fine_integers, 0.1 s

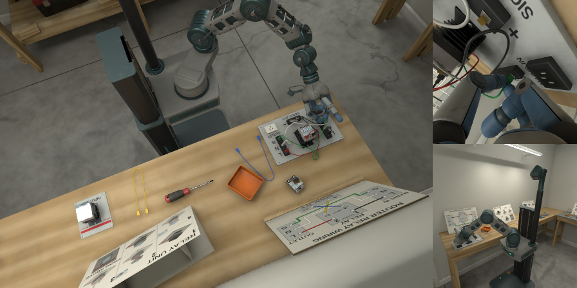R 491 -369 908, 3 -77 -63, 100 3 0, 1, tips 0 -10 158, -23 0 98, 0 10 156, -127 0 135. Base. Camera -42 -740 1996, 8 38 -92, 92 -38 -7
49083,-36900,90790,16621,17187,-7854,88,0,-1002,15770,-2331,0,9820,0,986,15570,-12665,0,13528,0,0,0

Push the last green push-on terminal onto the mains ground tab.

49172,-36834,89626,16671,17294,-7795,0,0,-898,15770,-2320,0,9820,0,-4,15066,-12639,0,13553,-1,0,0
